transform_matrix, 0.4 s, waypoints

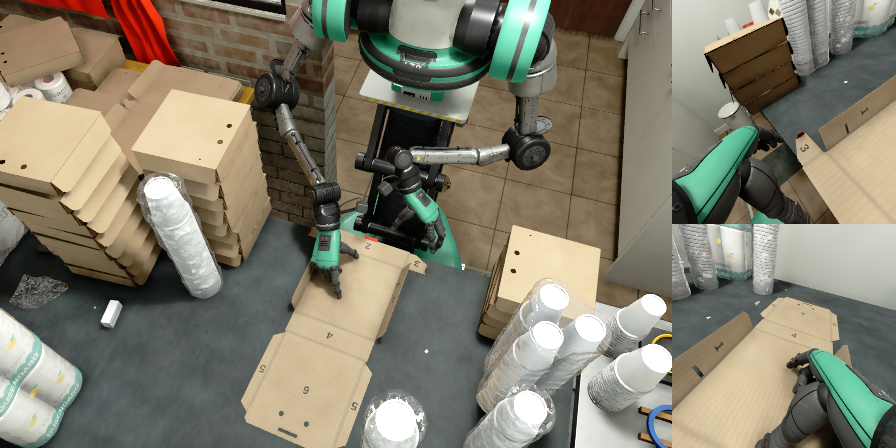R 462 -31 11, 2 43 -90, 100 -1 1, 76, tips 18 -17 121, 15 105 123, 7 44 74, -10 40 66, -22 39 59. L 312 99 38, 28 -9 -95, -21 -98 3, 96, tips 15 12 123, 21 -105 124, 4 -106 125, -13 -107 121, -29 -104 102. Base. Camera 1053 185 1192, -51 -21 -83, -35 94 -2
right matrix: 0.004 1.000 0.015 0.462 0.904 -0.010 0.427 -0.031 0.427 0.012 -0.904 0.011; gripper: 0.076; thumb: 0.018 -0.017 0.121; index: 0.015 0.105 0.123; middle: 0.007 0.044 0.074; ring: -0.010 0.040 0.066; little: -0.022 0.039 0.059
left matrix: 0.935 -0.209 0.285 0.312 -0.192 -0.978 -0.087 0.099 0.297 0.026 -0.955 0.038; gripper: 0.096; thumb: 0.015 0.012 0.123; index: 0.021 -0.105 0.124; middle: 0.004 -0.106 0.125; ring: -0.013 -0.107 0.121; little: -0.029 -0.104 0.102
base: 0.000 0.000 0.000

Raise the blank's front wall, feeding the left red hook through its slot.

right matrix: 0.014 1.000 0.006 0.459 0.909 -0.016 0.416 -0.031 0.416 -0.001 -0.909 -0.008; gripper: 0.061; thumb: 0.012 -0.007 0.123; index: 0.014 0.091 0.127; ring: -0.010 0.040 0.065; little: -0.021 0.039 0.059
left matrix: 0.891 0.004 0.454 0.303 0.008 -1.000 -0.008 0.068 0.454 0.011 -0.891 0.026; thumb: 0.016 0.012 0.123; ring: -0.012 -0.107 0.122
